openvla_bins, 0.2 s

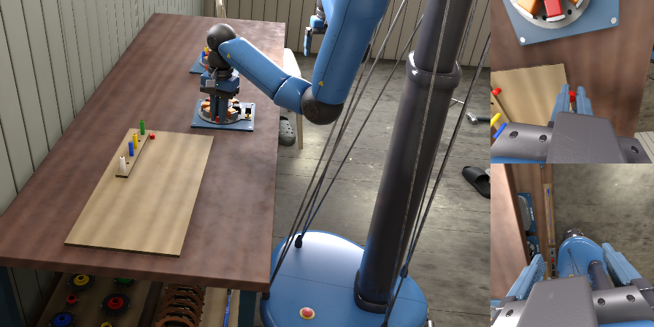R 268 -394 1845, -5 83 55, 99 -3 13, 94. L -73 -130 1445, -6 83 55, 91 27 -31, 13. Base. Camera 783, 5 -83 -55

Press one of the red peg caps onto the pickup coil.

128 128 128 128 128 128 255 148 102 162 129 111 118 0 128 128 128
